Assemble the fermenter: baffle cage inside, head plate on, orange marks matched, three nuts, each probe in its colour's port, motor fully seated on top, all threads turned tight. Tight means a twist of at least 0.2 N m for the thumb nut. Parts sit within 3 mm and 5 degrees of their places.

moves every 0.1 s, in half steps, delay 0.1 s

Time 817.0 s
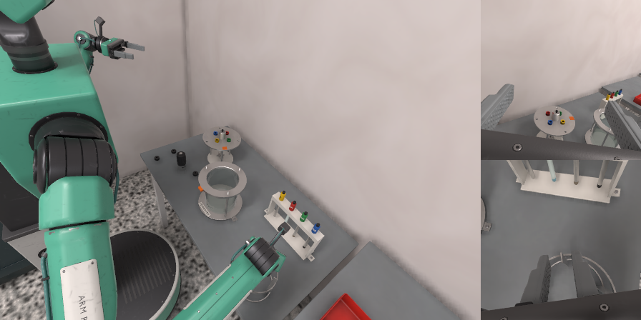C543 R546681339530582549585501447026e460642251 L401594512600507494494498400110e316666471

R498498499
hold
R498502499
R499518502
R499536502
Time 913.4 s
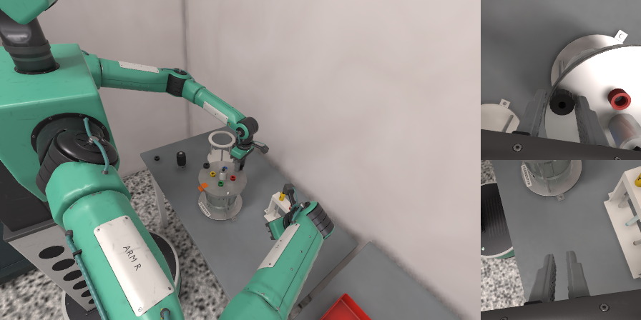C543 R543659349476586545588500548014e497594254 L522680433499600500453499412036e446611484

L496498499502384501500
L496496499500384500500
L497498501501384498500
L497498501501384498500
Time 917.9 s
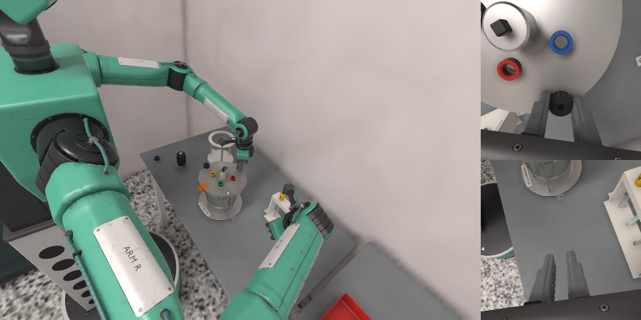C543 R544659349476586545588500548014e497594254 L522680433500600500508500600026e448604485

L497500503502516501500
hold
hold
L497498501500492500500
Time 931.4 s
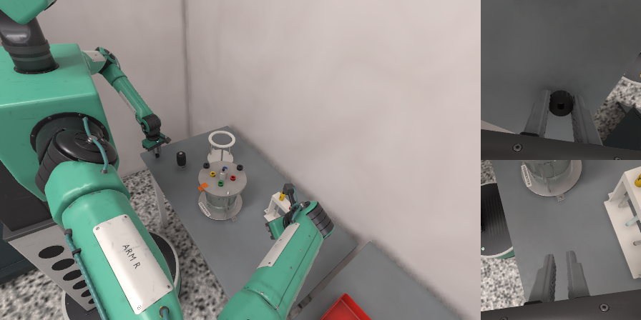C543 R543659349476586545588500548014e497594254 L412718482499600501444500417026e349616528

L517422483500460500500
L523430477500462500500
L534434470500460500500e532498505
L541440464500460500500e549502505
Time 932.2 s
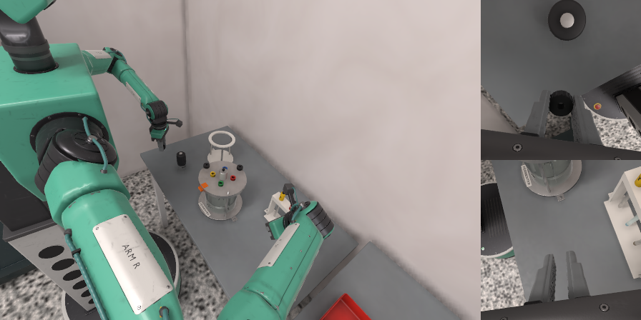C543 R543659349476586545588500548014e497594254 L428692469500600501497501400026e360615529

L572468435500460500500e611530481
L575472434500460500500
L572474435500460500500
L572474435499462497500
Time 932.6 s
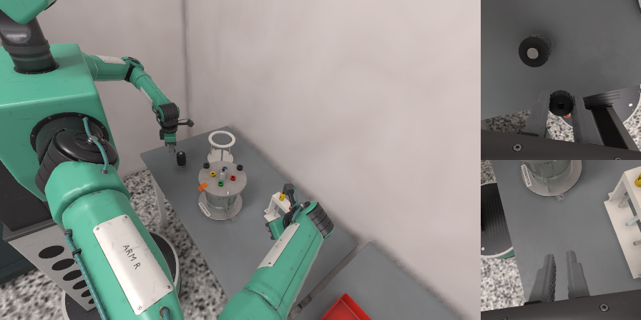C543 R544659349476586545588500548014e497594254 L443686455499600501525501403026e382621526

L571474434499460497500
L572474435501460498500e598518452
L572474435500460500500
L572474435500462500500
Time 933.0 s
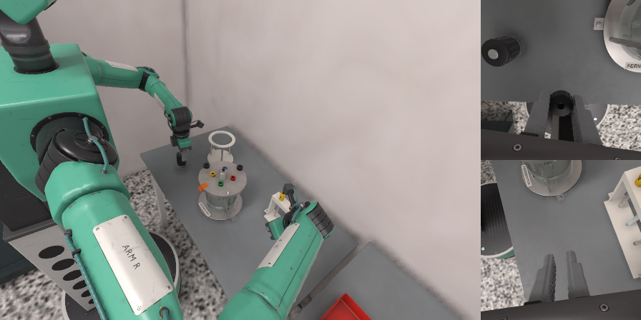C543 R543659349476586545588500548014e497594254 L459681442499600501552501414026e402627517

L572474437501460498500
L572474437501460498500
L572472435499460497500
L572472435499462497500
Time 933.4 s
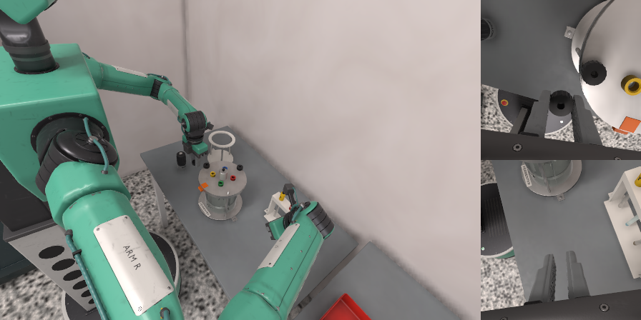C543 R543659349476586545588500548014e497594254 L477675427499600500576501435026e424630501

L572474435501464498500
L576474432500464500500
L576476430500464500500
L578478430501464498500
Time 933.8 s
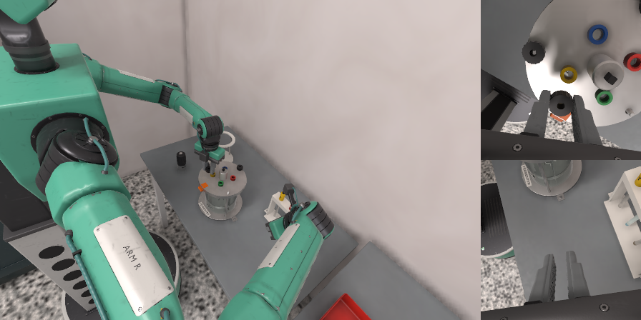C543 R544659349476586545588500548014e497594254 L491670414499600500589501454026e435630489

L572484435501464498500
L566492441499462497500
L551504453499460497500
L538514467499460497500
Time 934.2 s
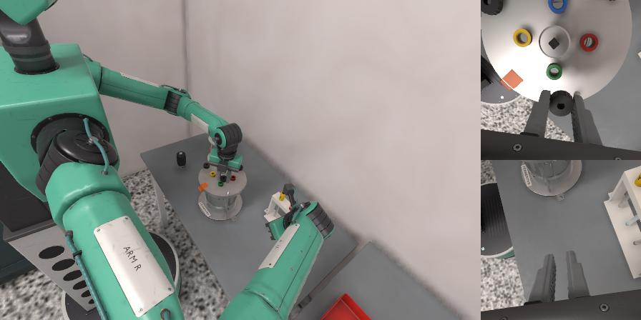C543 R544659349476586545588500548014e497594254 L506668401499600500598501480026e446628472

L521520482501466498500
L510522491501472498500
L501526496501484498500
L498526499
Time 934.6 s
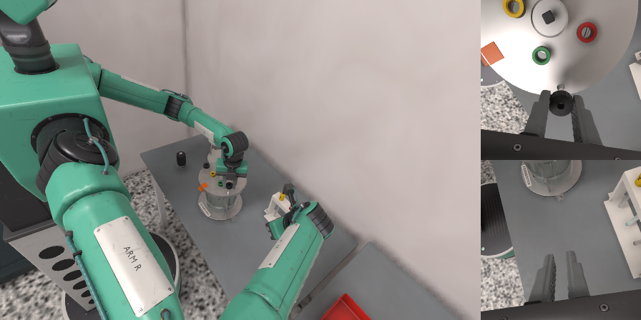C543 R543659349476586545588500548014e497594254 L511673397499600500600501503026e448629464

L497516501
L497504501500500500500
hold
hold
L496498501
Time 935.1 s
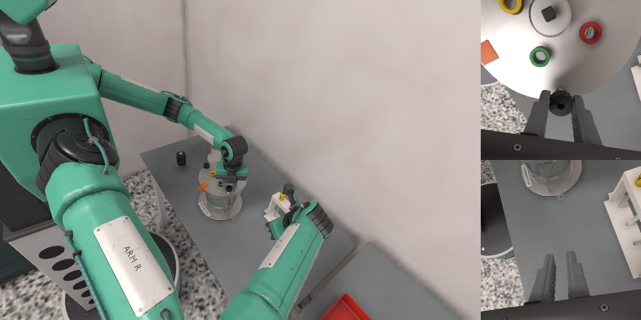C543 R543659349476586545588500548014e497594254 L511676397499600500600501504026e448631464

L496502501498500499500
L497506503
L497508503
L497508501
L496508501
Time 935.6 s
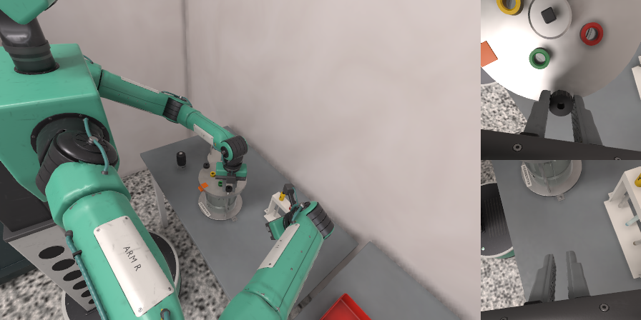C543 R543659349476586545588500548014e497594254 L511678398499600500600501504026e447632464

L496508499
L497508501
L497506501
L497504501
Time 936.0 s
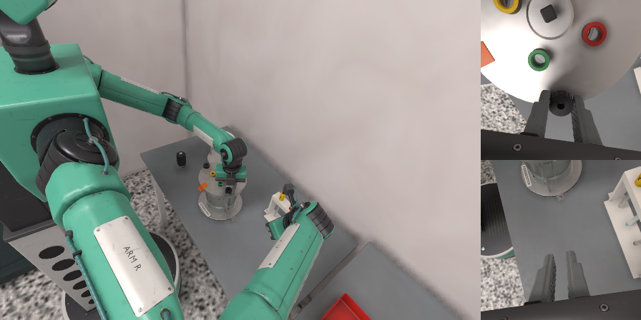C543 R543659349476586545588500548014e497594254 L510679398499600500600501504026e447633464

hold
hold
L497498501
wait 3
L497502501500544500500
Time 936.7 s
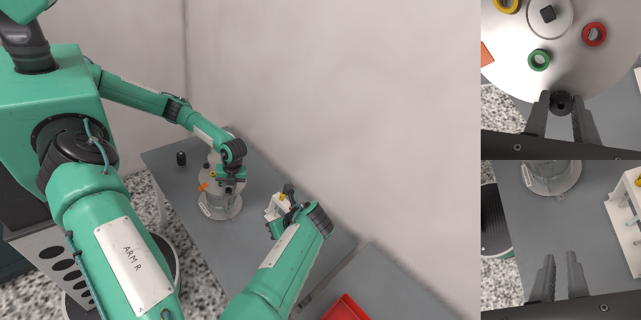C543 R543659349476586545588500548014e497594254 L510679398499600500600501504026e447633464

L497504501500588500500
L496504501500610500500
L496506501500614500500
L496506501500612500500
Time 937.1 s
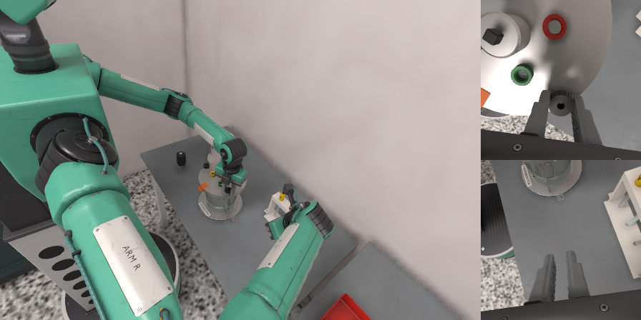C543 R543659349476586545588500548014e497594254 L511679398500600500585500447026e448628466

L496506501500612500500
L496506501500614500500
L496506501500612500500
L496506501500612500500e506484500
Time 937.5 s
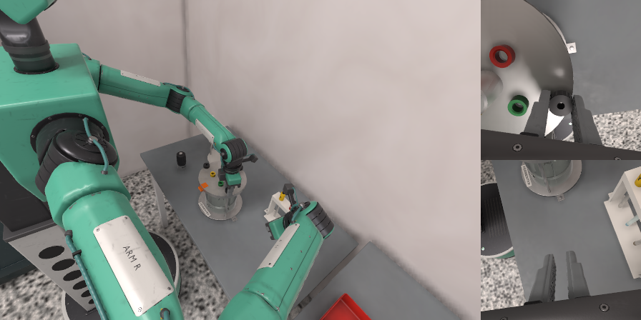C543 R543659349476586545588500548014e497594254 L511679398500600500522500402026e451622468

L496506501499614502500
L496506501499614502500
L496506501500614500500
L496506501500612500500
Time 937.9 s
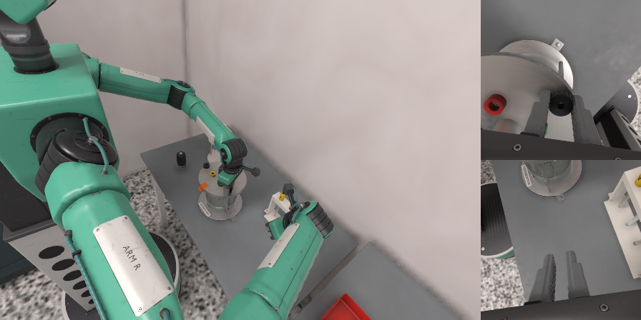C543 R543659349476586545588500548014e497594254 L511679398499600500446500416026e452617468

L496506501499614502500
L496506501499614502500
L496506501499614502500
L496506501499612502500
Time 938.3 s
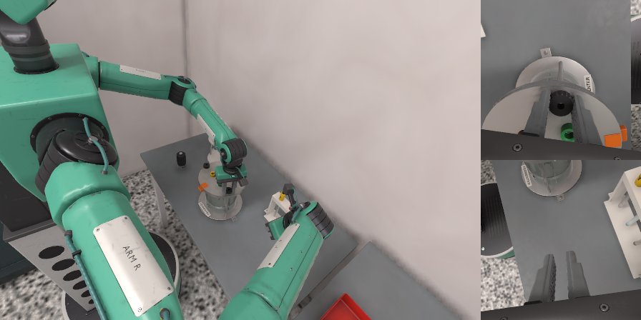C543 R543659349476586545588500548014e497594254 L511679398500600500400500490026e454611469

L496506501499614502500e504492495
L496506501499614502500
L495506502499614502500
L493506502499616502500
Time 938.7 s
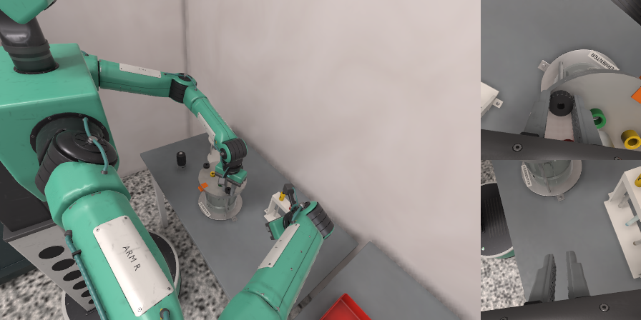C543 R543659349476586545588500548014e497594254 L511679397500600500418500557026e454609469

L493506502499612502500
L493506502499612502500
L493506502502612501500
L493506502502614501500
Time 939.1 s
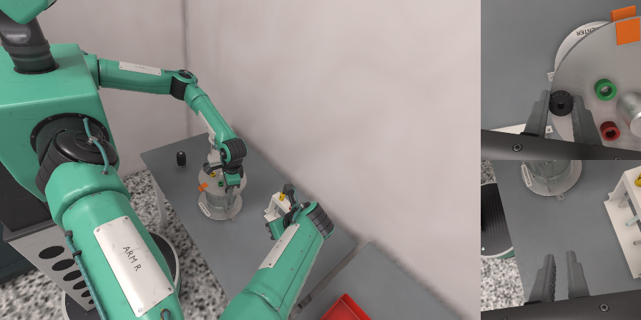C543 R543659349476586545588500548014e497594254 L511679397500600500494501600026e455605469

L493506502501606503500
L493506502501576503500
L495506502502542501510
L495506502502518501500
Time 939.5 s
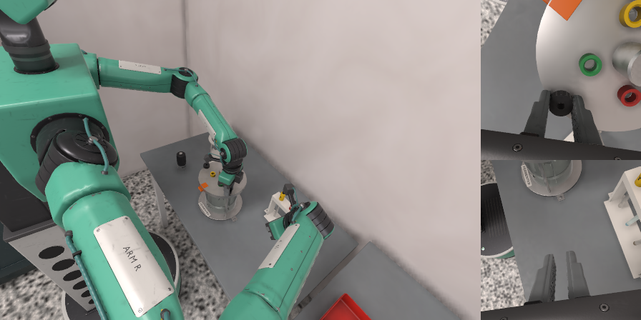C543 R543659349476586545588500548014e497594254 L511680398500600500547500588036e455604469

L496502501500498500500
L496498501500454500500
L497498501500412500500e496520499
L498496499500390500500
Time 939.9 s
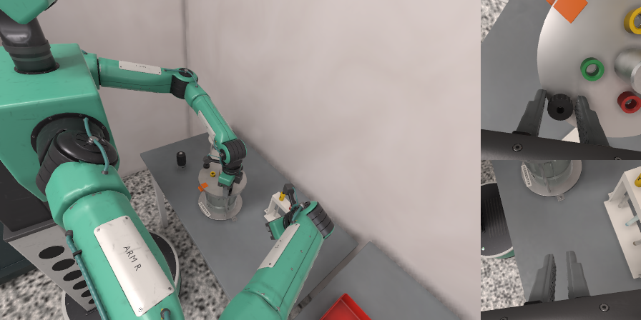C543 R543659349476586545588500548014e497594254 L510680398500600500529500596036e455604469

L498498499500384500500
L497498501500382500500
L497498501500384500500
L496498501500382500500
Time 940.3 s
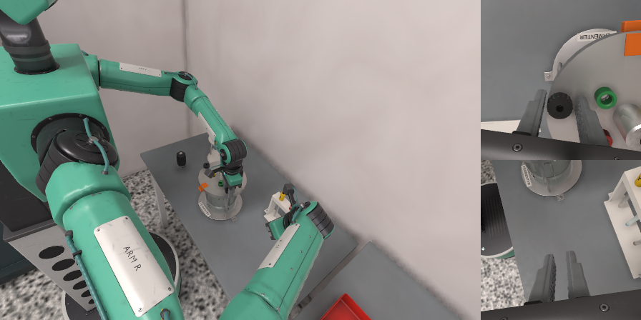C543 R543659349476586545588500548014e497594254 L511680398499600500449500586036e455608469

L496498501500384500500
L497498501501384498500
L500498500503382499500
L498498499500382500500
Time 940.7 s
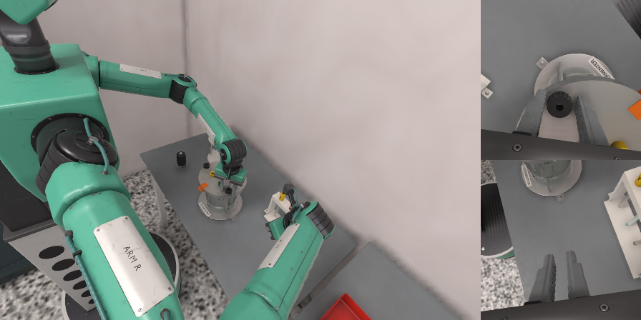C543 R543659349476586545588500548014e497594254 L511680398499600500401499510036e454611469

L496498501500384500500
L497498501500384500500
L497498501500384500500e494526494
L497498501500384500500
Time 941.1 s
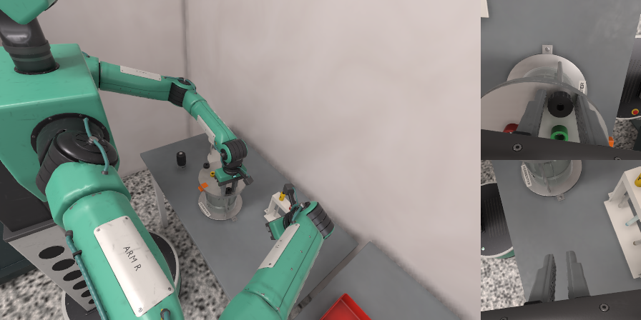C543 R543659349476586545588500548014e497594254 L510680398499600499426499433036e452615469

L497498501501384498500
L498498499503384499500
L496498499502384501500
L496498499500384500500
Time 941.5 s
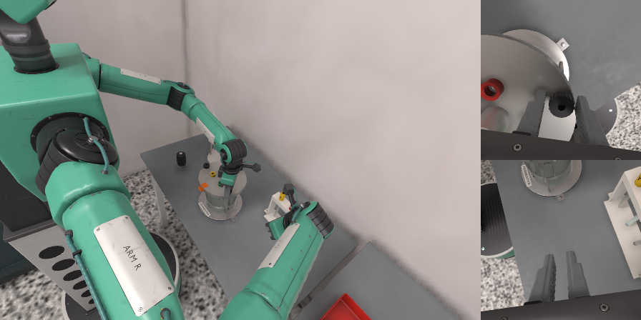C543 R543659349476586545588500548014e497594254 L510680397499600500500500400036e451620468

L497498501500384500500
L497498501501384498500e491532488
L497498501500384500500
L498498499500384500500
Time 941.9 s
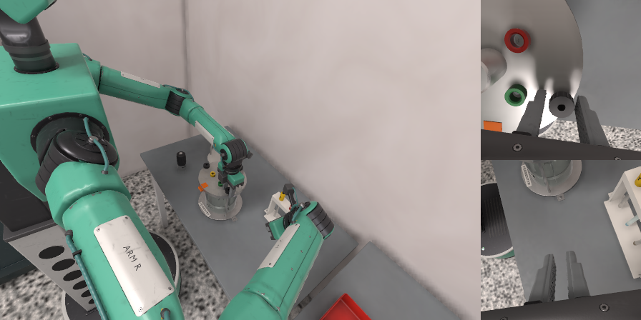C543 R543659349476586545588500548014e497594254 L510680398500600499566500425036e450624467

L498498499500384500500
L498498499500382500500
L497496501500390500484
L497498501502424501500
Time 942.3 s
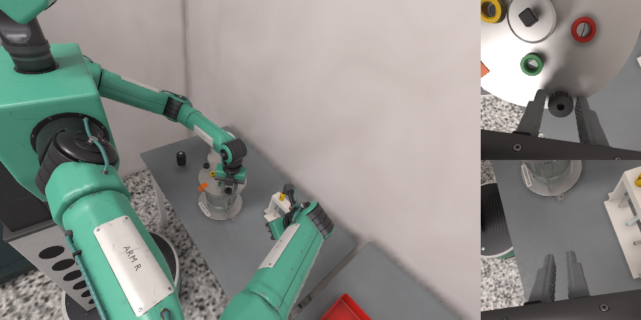C543 R543659349476586545588500548014e497594254 L511680397500600499600500499036e447631465

L496498501502458501500
L498498499500484500500
hold
L498498499500500500492
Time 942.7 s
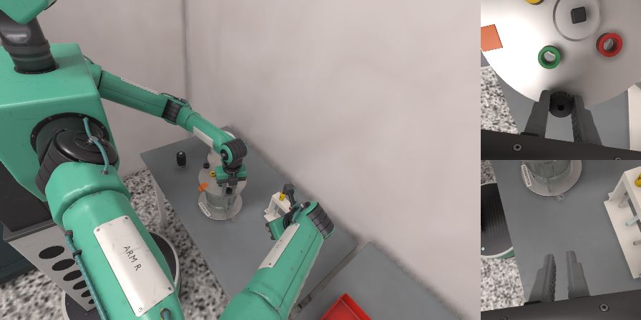C543 R544659349476586545588500548014e497594254 L510680398499600500596501527025e446634464

hold
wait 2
L498500499498546499500
L496500499498594499500
L496500501500616500500
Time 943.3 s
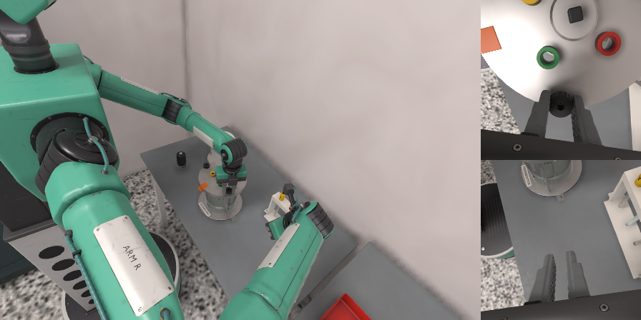C543 R543659349476586545588500548014e497594254 L510680398499600500599501516025e447633464

L496500501500618500500
L496500501500616500500e511476506
L497500501498616499500
L497500501498616499504
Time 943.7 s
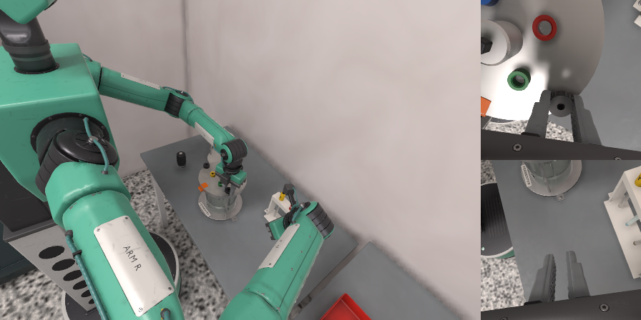C543 R543659349476586545588500548014e497594254 L510680397499600500572500430024e450625467

L497500501498616499500
L497500501498616499500
L496500501498618499500
L496500501498616499500
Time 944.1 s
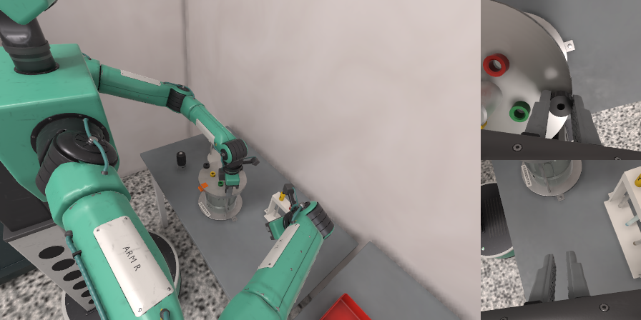C543 R543659349476586545588500548014e497594254 L510680398499600500507500400024e451620468

L496500501499618502500
L496500501499616502500
L496500501497618501500e505488498
L496500501497618501500
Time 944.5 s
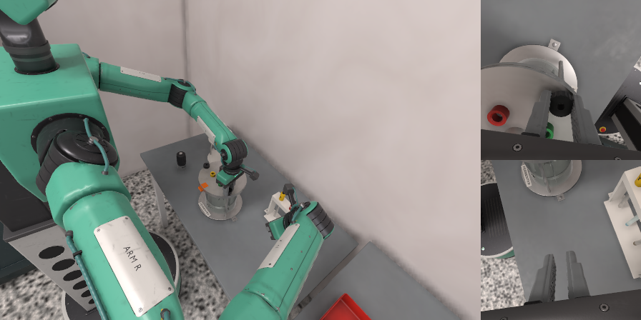C543 R543659349476586545588500548014e497594254 L511680398499600500431499428024e453615469

L496500501497618501500
L496500501499616502500
L496500501499616502500
L494500500499616502500
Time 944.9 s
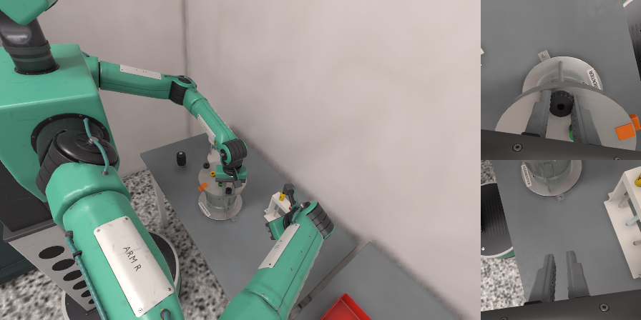C543 R543659349476586545588500548014e497594254 L511680398499600501400499503024e454611469

L494500500499618502500
L494500500499618502500
L493500502499616502500
L493500502501618503500
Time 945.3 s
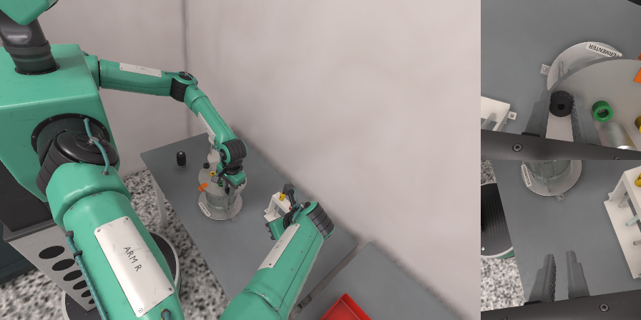C543 R544659349476586545588500548014e497594254 L511680398500600500435500576024e455607469

L493500502501616503500
L493500502501616503500e503498492
L493500502501610503500
L493500502501578503500
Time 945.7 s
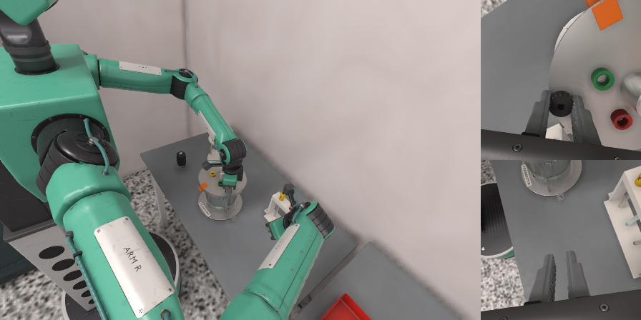C543 R544659349476586545588500548014e497594254 L511680397501600500523500597024e455605469

L493500502501542503512
hold
L495500502502504501500
hold
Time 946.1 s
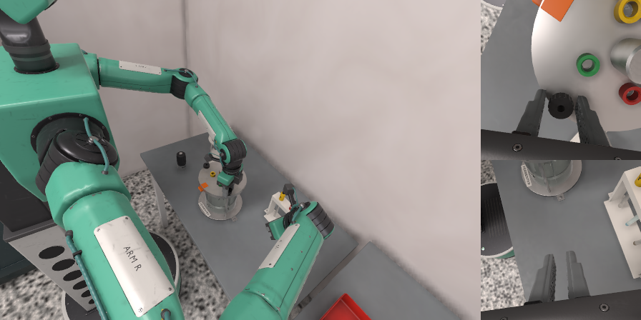C543 R543659349476586545588500548014e497594254 L510680398500600500549500587036e455604469

L498498499500492500500
L498498499500454500500
L497498501500412500500
L497498501500388500500
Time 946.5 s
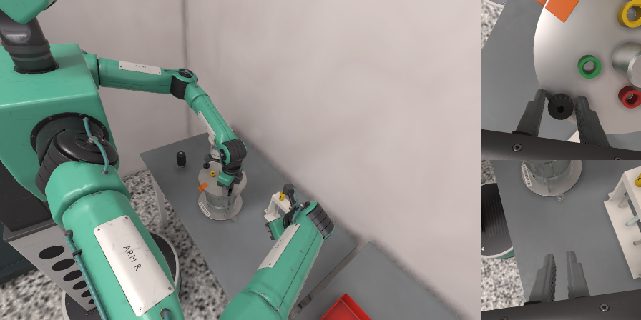C543 R544659349476586545588500548014e497594254 L510680398500600500538500592036e455605469

L497498501501384498500
L497498501503382499500
L497496501502382501500
L496496499500384500500
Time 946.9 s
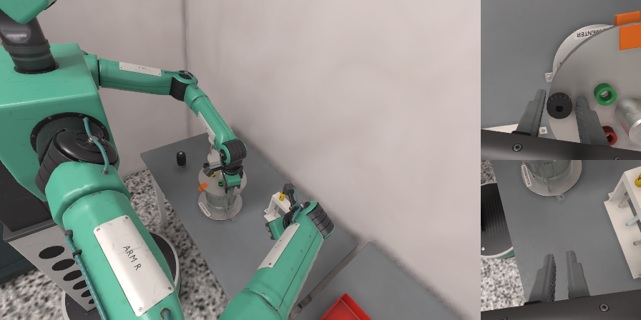C543 R543659349476586545588500548014e497594254 L510680398499600501458499591036e455607469

L496498499501384498500
L496500501501384498500e494526498
L497498501501384498500
L497498501500382500500
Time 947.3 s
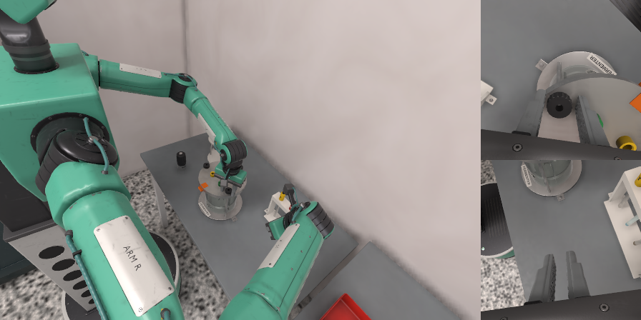C543 R543659349476586545588500548014e497594254 L510680398499600500405499531036e454610469

L497496501500384500500
L498498499500382500500
L498498499503384499500
L497498501503384499500
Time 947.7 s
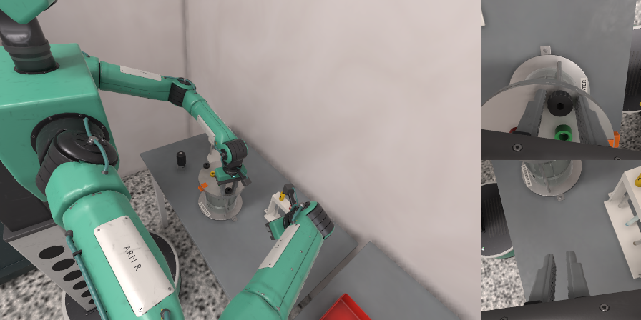C543 R543659349476586545588500548014e497594254 L510680398498600499413498450036e453614469

L497498501501382498500
L497498501500384500500
L498498499500382500500
L498498499500384500500
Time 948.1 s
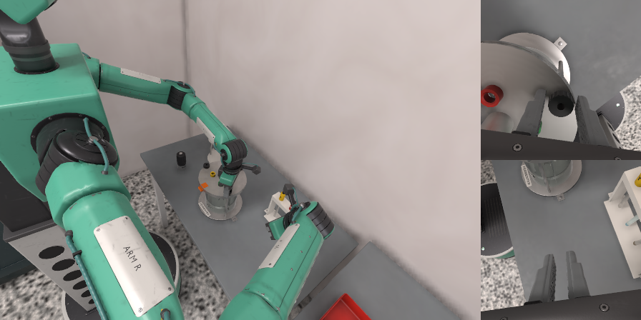C543 R543659349476586545588500548014e497594254 L510680398499600499479499402036e452618469

L496498501501384498500e493530491
L497498501503384499500
L497498501502384501500
L498496499500382500500
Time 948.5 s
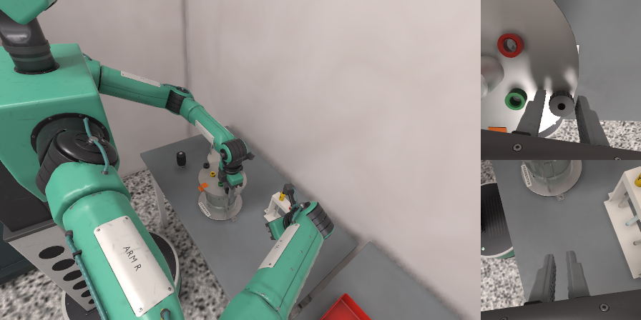C543 R543659349476586545588500548014e497594254 L510680398499600499558500419036e450624468

L498498499500384500500
L498498499501384498500
L497498501502390501484
L497498501500420500500
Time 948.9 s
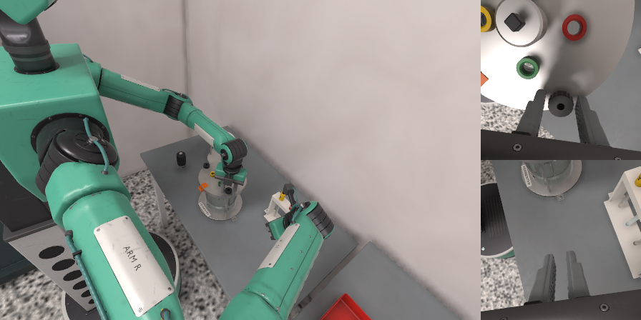C543 R543659349476586545588500548014e497594254 L511680398499600499599500488036e448630466

L497498501500458500500
L497498501501484498491
hold
hold
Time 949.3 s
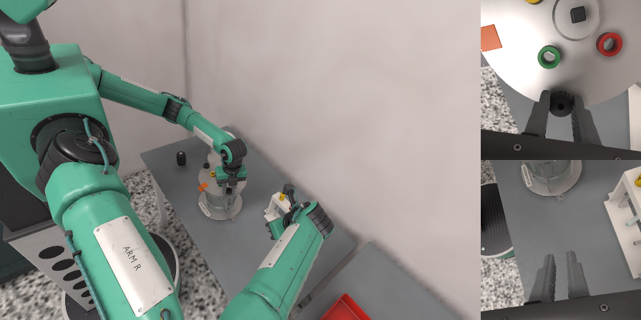C543 R543659349476586545588500548014e497594254 L510680398500600500596501527025e447633464

hold
hold
L497498501500548500500
L496498501500594500500e509480505
L496498501500614500500
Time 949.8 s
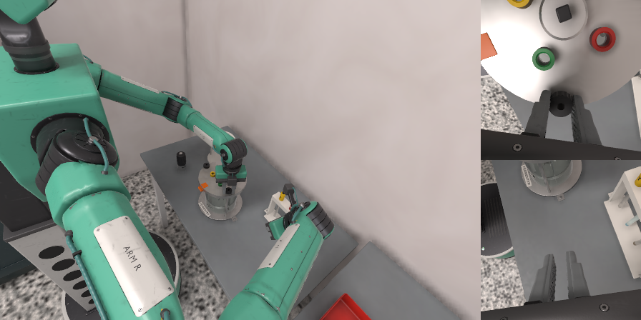C543 R543659349476586545588500548014e497594254 L511680398500600500600500495025e448631465

L496500501500614500500
L496500501500616500500
L496500501500618500500
L496500501500616500500
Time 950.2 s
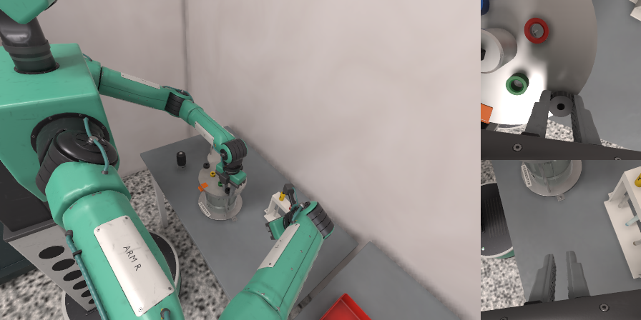C543 R543659349476586545588500548014e497594254 L511680398499600499572500431025e449626467

L496500501500618500500
L497500501500618500504
L497500501500616500500
L497500501501614498500
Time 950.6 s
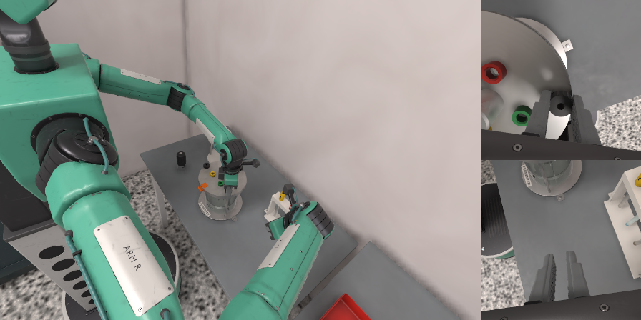C543 R543659349476586545588500548014e497594254 L511680398499600500496500400025e451619468

L496500501501616498500
L496500501500618500500e505488498
L496500501500618500500
L496500501500616500500
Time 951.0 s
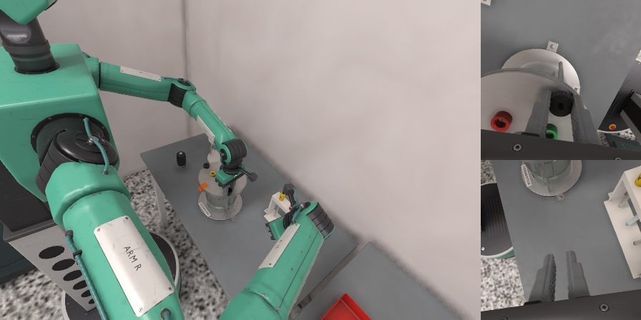C543 R544659349476586545588500548014e497594254 L511680398500600500417500444025e453614469

L496500501500618500500
L496500501500618500500
L496500501500616500500
L496500501500616500500
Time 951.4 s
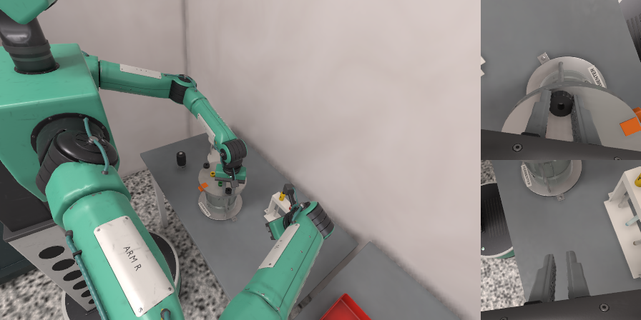C543 R544659349476586545588500548014e497594254 L511680398500600500401500514025e454611469

L496500501500618500500
L494500500500618500500
L494500500500616500500
L493500502500618500500
